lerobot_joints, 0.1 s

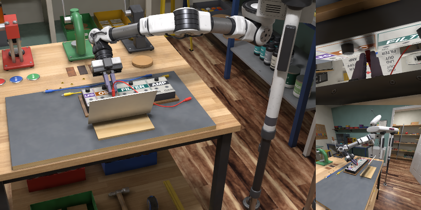R joints -54 110 122 72 95 107 44, 699 393 77, -49 62 -61, -79 -62 0, 11. Torso joints 644. Base. Camera 131 1635 909, 25 -80 -55, -95 -31 2
{"j1.pos": -54.0, "j2.pos": 109.9, "j3.pos": 122.1, "j4.pos": 72.1, "j5.pos": 95.4, "j6.pos": 107.0, "j7.pos": 44.1, "grip.pos": 10, "t1.pos": 644.4, "forward.pos": 0.0, "left.pos": 0.0, "turn_left.pos": 0.0}

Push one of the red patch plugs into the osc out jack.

{"j1.pos": -53.8, "j2.pos": 109.8, "j3.pos": 122.2, "j4.pos": 72.0, "j5.pos": 95.5, "j6.pos": 107.0, "j7.pos": 44.0, "grip.pos": 23, "t1.pos": 644.4, "forward.pos": 0.0, "left.pos": 0.0, "turn_left.pos": 0.0}
